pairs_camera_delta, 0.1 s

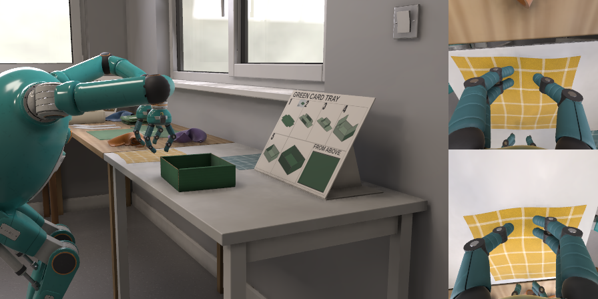R -239 -5 1933, -1 99 17, -94 5 -34, 31, tips 0 -24 145, 12 23 147, -12 23 147. L -309 -35 2123, 1 98 18, 94 -7 32, 31, tips 0 25 145, 12 -23 146, -12 -23 147. Base. Camera 365, -1 -99 -17

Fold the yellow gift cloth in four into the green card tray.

R: position x=+2 y=+14 z=+1 rotation rx=+0.0 ry=-2.4 rz=-0.6 grip=+1 thumb thumb_x=+0 thumb_y=+1 thumb_z=+0 index index_x=+0 index_y=+0 index_z=+0 middle middle_x=+0 middle_y=+0 middle_z=+0 | L: position x=-3 y=+13 z=+2 rotation rx=+0.0 ry=-2.7 rz=-0.4 grip=-1 thumb thumb_x=+0 thumb_y=+0 thumb_z=+0 index index_x=+0 index_y=+0 index_z=+0 middle middle_x=+0 middle_y=+0 middle_z=-1 | base forward=+0 left=+0 turn_left=+0.0
